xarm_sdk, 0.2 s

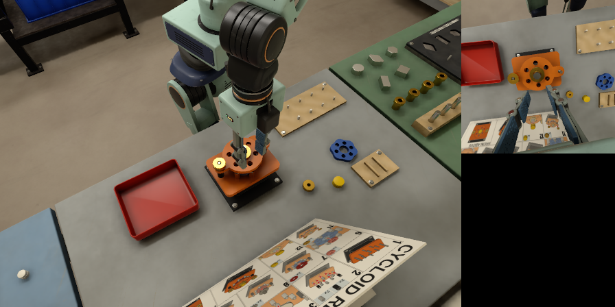R 357 -262 164, 1 0 -100, 14 99 0, 41. Base. Camera 566 -515 682, -39 36 -85, 73 69 -4
arm.set_servo_cartesian([357.2, -262.5, 163.9, 179.9, 0.6, 172.1])
arm.set_gripper_position(255)
base.move(0.0, 0.0, 0.0)

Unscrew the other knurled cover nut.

arm.set_servo_cartesian([333.2, -283.5, 172.9, 179.9, 0.6, 150.6])
